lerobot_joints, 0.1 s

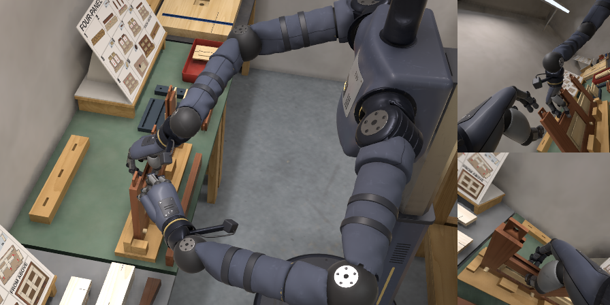R joints 73 -3 -91 68 38 -78 84, 601 102 1000, -2 1 -100, 99 -11 -2, 15, tips 15 31 125, 24 60 126, 6 61 125, -10 42 56, -22 42 51. L joints 44 74 -63 97 -4 35 73, 537 258 1113, 39 -60 -70, -38 58 -72, 35, tips 15 -22 125, 24 -72 126, 6 -72 125, -9 -40 66, -21 -39 60. Torso joints 830. Camera 353 1106 2125, 3 -71 -71, -99 -9 5
{"right_j1.pos": 73.2, "right_j2.pos": -2.6, "right_j3.pos": -90.8, "right_j4.pos": 68.4, "right_j5.pos": 38.3, "right_j6.pos": -78.1, "right_j7.pos": 84.4, "right_grip.pos": 15, "right_thumb_x.pos": 15.3, "right_thumb_y.pos": 30.6, "right_thumb_z.pos": 124.7, "right_index_x.pos": 24.0, "right_index_y.pos": 59.7, "right_index_z.pos": 125.7, "right_middle_x.pos": 6.5, "right_middle_y.pos": 60.7, "right_middle_z.pos": 125.0, "right_ring_x.pos": -9.9, "right_ring_y.pos": 42.4, "right_ring_z.pos": 55.8, "right_little_x.pos": -21.9, "right_little_y.pos": 42.1, "right_little_z.pos": 50.5, "left_j1.pos": 44.2, "left_j2.pos": 74.3, "left_j3.pos": -62.6, "left_j4.pos": 97.4, "left_j5.pos": -4.1, "left_j6.pos": 35.1, "left_j7.pos": 73.3, "left_grip.pos": 36, "left_thumb_x.pos": 14.7, "left_thumb_y.pos": -21.9, "left_thumb_z.pos": 124.6, "left_index_x.pos": 23.7, "left_index_y.pos": -71.9, "left_index_z.pos": 125.9, "left_middle_x.pos": 6.4, "left_middle_y.pos": -71.8, "left_middle_z.pos": 125.4, "left_ring_x.pos": -9.5, "left_ring_y.pos": -40.0, "left_ring_z.pos": 65.7, "left_little_x.pos": -21.3, "left_little_y.pos": -38.7, "left_little_z.pos": 59.5, "t1.pos": 830.3}

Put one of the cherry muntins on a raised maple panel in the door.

{"right_j1.pos": 72.6, "right_j2.pos": -2.9, "right_j3.pos": -91.7, "right_j4.pos": 67.6, "right_j5.pos": 37.9, "right_j6.pos": -76.9, "right_j7.pos": 85.0, "right_grip.pos": 0, "right_thumb_x.pos": 17.4, "right_thumb_y.pos": 43.0, "right_thumb_z.pos": 121.6, "right_index_x.pos": 23.1, "right_index_y.pos": 52.6, "right_index_z.pos": 123.9, "right_middle_x.pos": 6.1, "right_middle_y.pos": 56.9, "right_middle_z.pos": 123.9, "right_ring_x.pos": -10.0, "right_ring_y.pos": 42.6, "right_ring_z.pos": 55.8, "right_little_x.pos": -21.2, "right_little_y.pos": 41.3, "right_little_z.pos": 50.9, "left_j1.pos": 44.2, "left_j2.pos": 74.3, "left_j3.pos": -62.6, "left_j4.pos": 97.5, "left_j5.pos": -4.2, "left_j6.pos": 35.1, "left_j7.pos": 73.3, "left_grip.pos": 36, "left_thumb_x.pos": 14.9, "left_thumb_y.pos": -21.5, "left_thumb_z.pos": 124.7, "left_index_x.pos": 23.6, "left_index_y.pos": -71.1, "left_index_z.pos": 126.1, "left_middle_x.pos": 6.3, "left_middle_y.pos": -71.3, "left_middle_z.pos": 125.3, "left_ring_x.pos": -9.5, "left_ring_y.pos": -40.0, "left_ring_z.pos": 65.9, "left_little_x.pos": -21.2, "left_little_y.pos": -38.7, "left_little_z.pos": 59.5, "t1.pos": 830.2}
